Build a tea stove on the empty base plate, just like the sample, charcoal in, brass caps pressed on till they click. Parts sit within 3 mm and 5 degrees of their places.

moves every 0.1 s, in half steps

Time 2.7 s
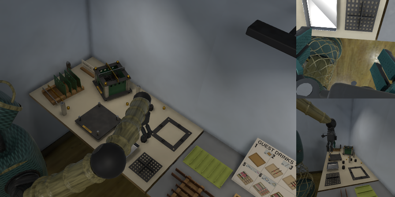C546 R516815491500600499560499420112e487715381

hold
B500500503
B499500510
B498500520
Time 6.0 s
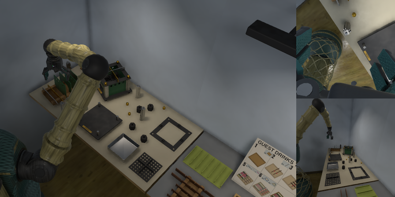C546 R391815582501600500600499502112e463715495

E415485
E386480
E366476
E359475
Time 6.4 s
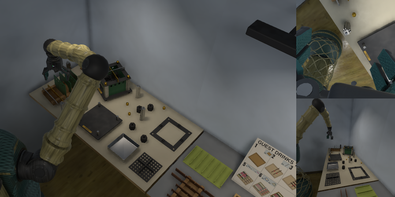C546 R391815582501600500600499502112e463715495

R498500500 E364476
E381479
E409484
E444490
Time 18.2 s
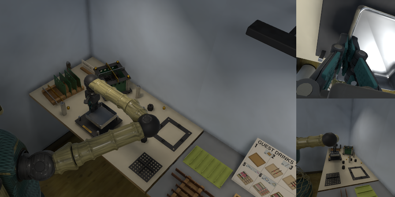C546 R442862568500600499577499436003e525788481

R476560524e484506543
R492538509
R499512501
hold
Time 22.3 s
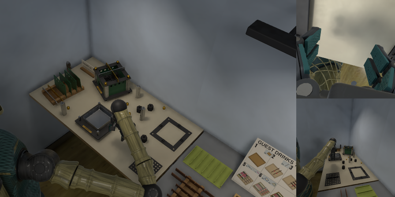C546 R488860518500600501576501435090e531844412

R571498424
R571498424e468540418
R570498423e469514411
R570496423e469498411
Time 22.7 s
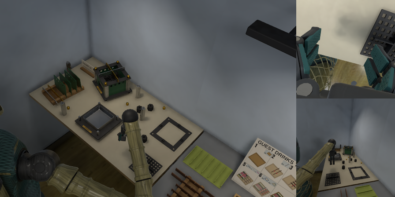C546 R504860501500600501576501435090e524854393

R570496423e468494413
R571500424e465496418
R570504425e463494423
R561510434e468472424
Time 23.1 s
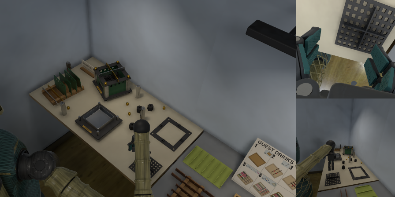C546 R518860487500600500576501435090e516853375

R549512447e475452428
R526506470e485462455
R507500490500500497500
hold
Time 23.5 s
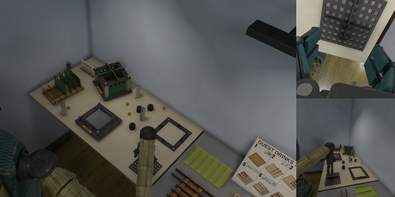C546 R526862478500600500576500436090e512846365

R501500499
R503504500500500500460
R509528514500500500460e506466491
R516554524500500500460e511432491
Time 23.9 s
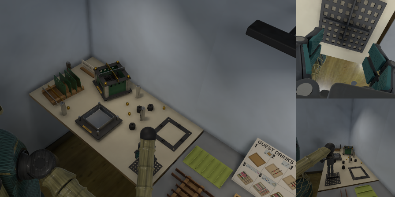C546 R527863478500600500576500436083e513843364

R516570521499500499460e508440489
R509576514501500499481e501470493
R503562506e497492494
R501542501e496504496
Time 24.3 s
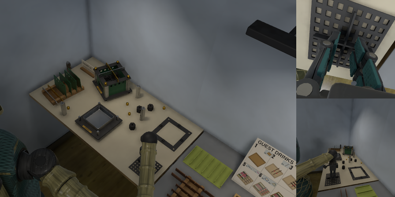C546 R530880482500600500576499436030e514835363

R497520500
R497504500
hold
R499498501500500500470
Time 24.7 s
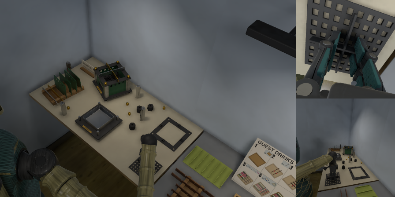C546 R530883482501600500577500436030e513836362

hold
hold
R499500499
hold
hold
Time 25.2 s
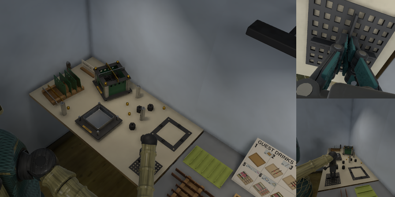C546 R530883482500600500576500436004e514836362

R487480510
R472462526
R453454549
R437454565e539492563
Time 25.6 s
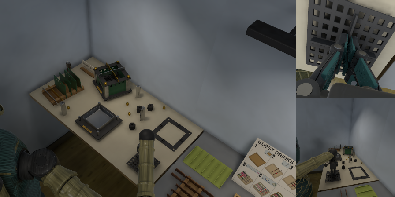C546 R525877488500600500576500436004e517834367

R429458570e542490574
R427462569e539490574
R426466570
R425468572
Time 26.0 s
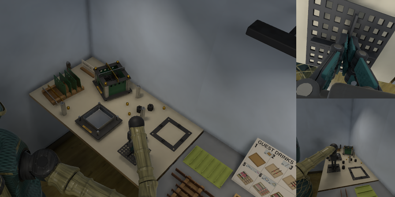C546 R510870503501600500576499435004e526831385

R423468573
R426468573
R428470572
R429472573
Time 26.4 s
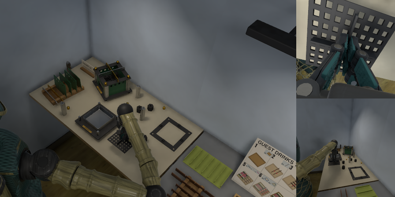C546 R493864519501600500576499435004e533825407

R429472573
R430474572
R430476572
R432476573
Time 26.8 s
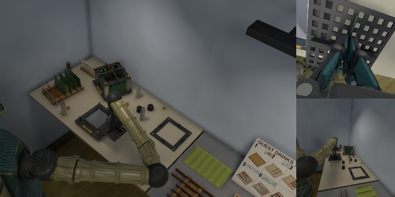C546 R477859535501600500576499436004e536817431

R432478573
R433482572
R435488573
R439496572
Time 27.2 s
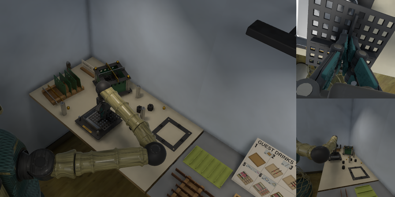C546 R462855551501600500576499436004e535809455

R444512560
R455522543
R476514522
R494502506
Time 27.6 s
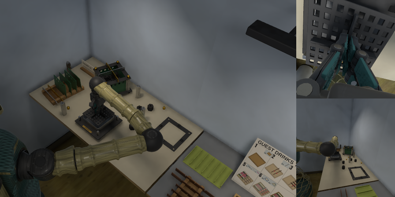C546 R452860561501600500576499436004e531805469

hold
hold
hold
hold
hold
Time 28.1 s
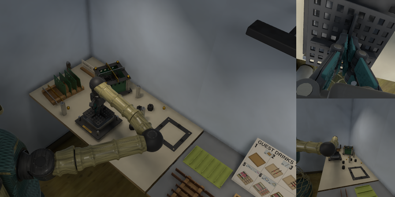C546 R452860561501600500577500436004e531805469

R500494497
hold
R499494499
hold
R497494500
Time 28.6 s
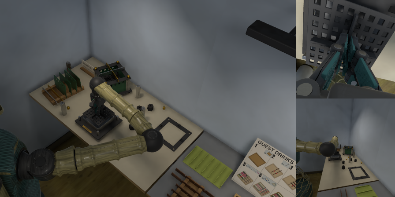C546 R452860561501600500577500436004e531805468

R496502501
R493514502e497510509
R493522502
R497524500
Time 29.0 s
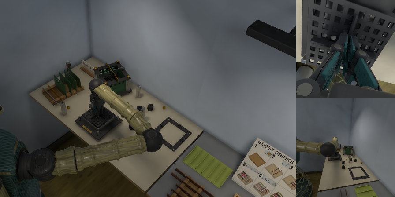C546 R451864561501600500577499436004e531807470

R497516500
R496510499
R499506499
hold
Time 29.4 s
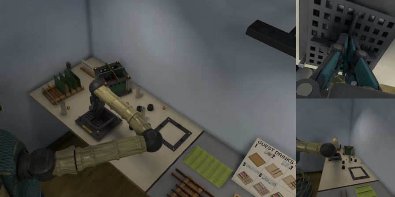C546 R451867561501600500577500436004e531808470

R499496499
hold
hold
hold
R499500499500502500510
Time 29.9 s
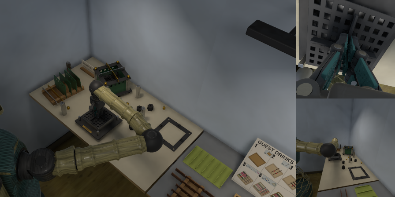C546 R451867561500600500577500436004e531808470

hold
hold
hold
hold
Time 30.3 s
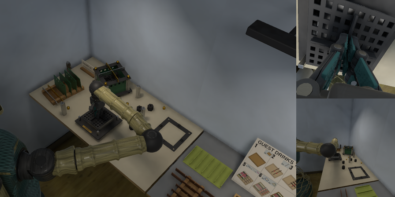C546 R451868561500600500576500435006e531808470

hold
R500494500
R501476501
R506456503500496500540
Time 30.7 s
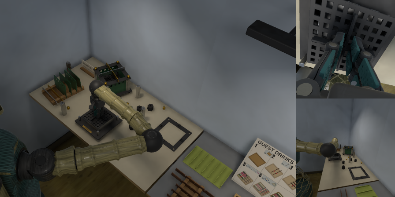C546 R452865561500600500576500435016e531807469

R531456517497486500540
R561468532494478503532
R577484538493474504500
R580494538494472503500
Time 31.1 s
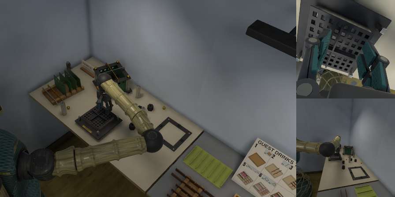C546 R463858567498600497585500447060e531806468

R580496538493472502500
R578496540493472502500
R578496540494472500500e496504516
R580496538494472500500
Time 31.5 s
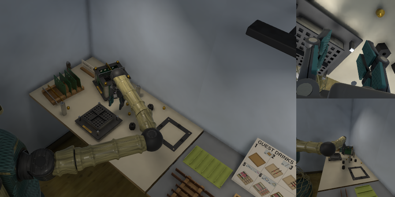C546 R481857576497600491594499467060e531806470

R580498538494472500500
R578496540493472499500
R578494540493470499500
R580496538493470499500
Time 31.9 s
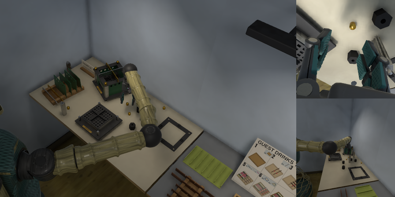C546 R499856585498599484599500488060e529804476

R580506538493472499500
R577520538494474497500e485500538
R556540529496480496500e489512528
R534552516497486497500
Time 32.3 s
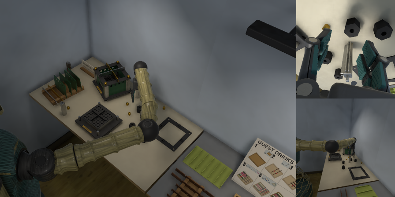C546 R515861593502598479600500507060e526805484

R516536507
hold
hold
hold
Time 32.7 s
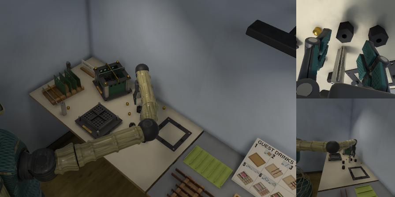C546 R517866594502598479599500510060e525805485

hold
hold
R494498500
R493498502
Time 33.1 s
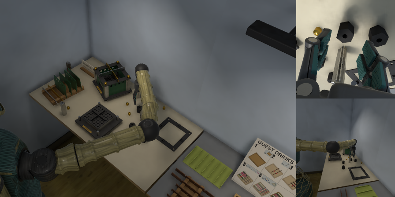C546 R517866594503598479600499510060e525805485

hold
hold
hold
hold
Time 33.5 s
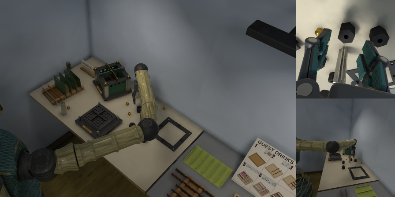C546 R516865594503598479599499510060e525805485

R503534491500502500493
R504566487
R504566487
R500544492
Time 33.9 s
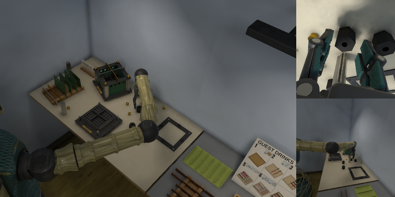C546 R517876592503598479600499509053e526808484

R497518494
hold
R493494499
R493496499500500500460
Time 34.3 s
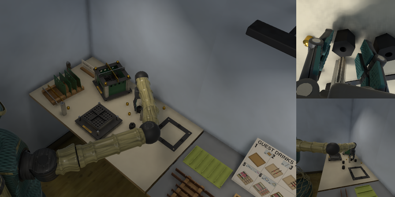C546 R517879591503598479600499509053e526808483

R494496500500500500460
R494496500501500499460
R496498499501500499461
R499500499500500500500
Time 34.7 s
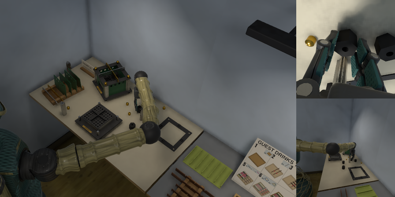C546 R517879591503598480600499509036e526808483

R500502500
hold
hold
hold
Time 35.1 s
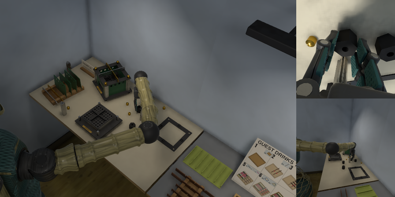C546 R516879591503598479600499509035e526808483

hold
hold
hold
R496474499
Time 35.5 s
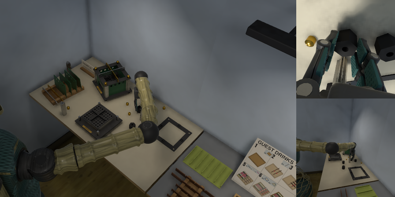C546 R517879591502598479600499509035e526808483

R484448496500498500500e503496491
R453440488500496500500
R425450480499492499500
R409454479499490499500
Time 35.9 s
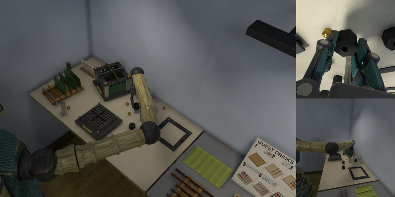C546 R511870590503598480599499511035e527806481

R405458477499490501500
R402460477499490501500
R403462476499490501500e497494506
R403466476499490501500e496498510
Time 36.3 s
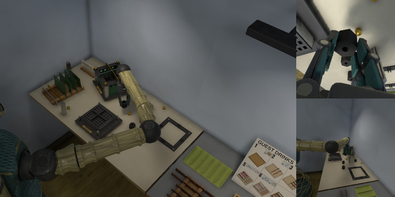C546 R488859584506598480598499520035e527803481

R406470476499490501500e496496510
R409472476499490501500e493494516
R409476476499490501500
R408484477499490501500
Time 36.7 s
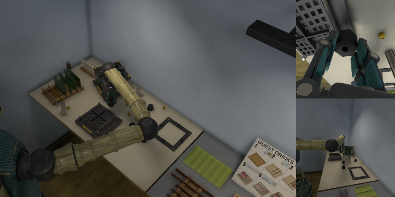C546 R468853578507598481596498528035e525802485

R408490477499490501500
R422510480499492501500
R443526487499494501500
R470524493
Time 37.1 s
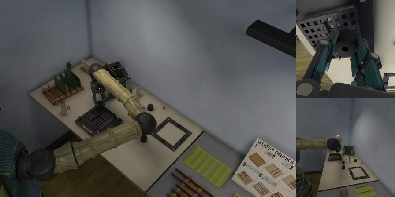C546 R451855574509598481594498534035e522800490

hold
hold
R499498499
hold
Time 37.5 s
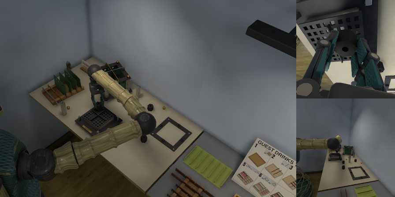C546 R450856574508598480594499534035e522800491

hold
R500500500
R501500499
R501502499
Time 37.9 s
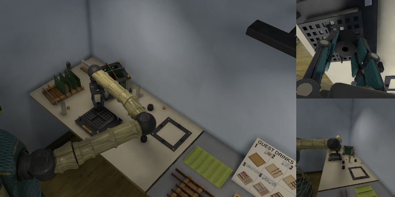C546 R450856574508598480594499534035e522800490

R500500500
Re501506499
hold
R499504499
